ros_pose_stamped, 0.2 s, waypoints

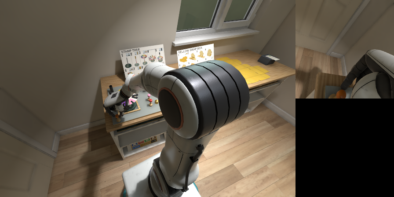R 492 110 80, 0 0 -100, 56 83 0, 12, tips 22 42 176, 22 89 178, 9 62 105, -14 57 94, -30 55 85. Camera 13 121 688, 62 -31 -72, -44 -90 0
pose: {position: {x: 0.4923, y: 0.1105, z: 0.0803}, orientation: {x: 0.292, y: 0.956, z: 0.001, w: 0.000}}
gripper: {position: 0.0116}
thumb: {thumb_x: 0.0216, thumb_y: 0.0425, thumb_z: 0.1764}
index: {index_x: 0.0222, index_y: 0.0891, index_z: 0.1784}
middle: {middle_x: 0.0087, middle_y: 0.0616, middle_z: 0.1054}
ring: {ring_x: -0.0138, ring_y: 0.0568, ring_z: 0.0936}
little: {little_x: -0.0304, little_y: 0.0553, little_z: 0.0847}

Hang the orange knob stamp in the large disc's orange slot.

pose: {position: {x: 0.4924, y: 0.1106, z: 0.0808}, orientation: {x: 0.292, y: 0.956, z: 0.001, w: 0.000}}
gripper: {position: 0.0056}
thumb: {thumb_x: 0.0215, thumb_y: 0.0452, thumb_z: 0.1764}
index: {index_x: 0.0222, index_y: 0.0831, index_z: 0.1784}
middle: {middle_x: 0.0084, middle_y: 0.0620, middle_z: 0.1051}
ring: {ring_x: -0.0138, ring_y: 0.0570, ring_z: 0.0932}
little: {little_x: -0.0301, little_y: 0.0553, little_z: 0.0849}
